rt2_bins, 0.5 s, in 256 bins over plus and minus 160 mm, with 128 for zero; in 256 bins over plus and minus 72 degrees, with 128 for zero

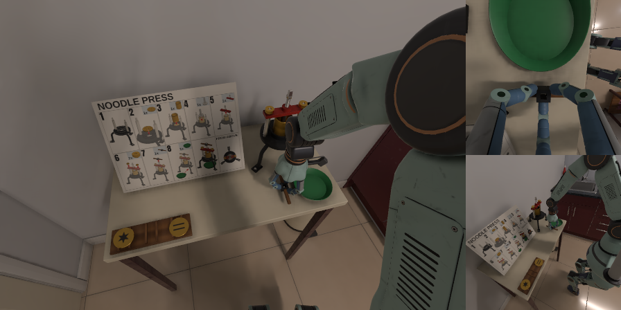R 411 43 38, 0 0 -100, -93 37 0, 22, tips 0 -19 146, 17 10 146, -16 9 145. Base. Camera 49 210 653, 62 0 -78, 0 -100 0

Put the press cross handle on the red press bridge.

0 147 128 211 128 128 87 241 128 128 128 128 128 128 128 128 128 128 128 128
